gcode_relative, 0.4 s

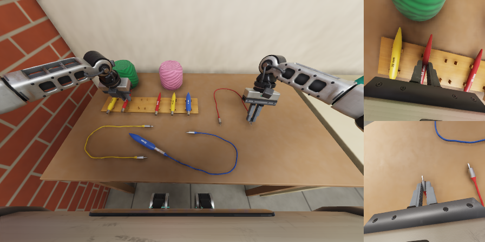R 428 -297 38, -40 5 -91, 16 99 -1, 10. L 545 267 42, 26 -1 -97, -2 -100 0, 13. Base. Head 0 54. Camera 113 0 452, 59 0 -81, 0 -100 0

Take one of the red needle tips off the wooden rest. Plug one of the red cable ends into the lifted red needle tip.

T1 G91 G1 X-22.4 Y30.0 Z13.3 A-2.3 B0.3 C-15.8 S0.0
T2 G91 G1 X-14.2 Y-16.7 Z20.1 A0.0 B0.0 C4.2 S0.3
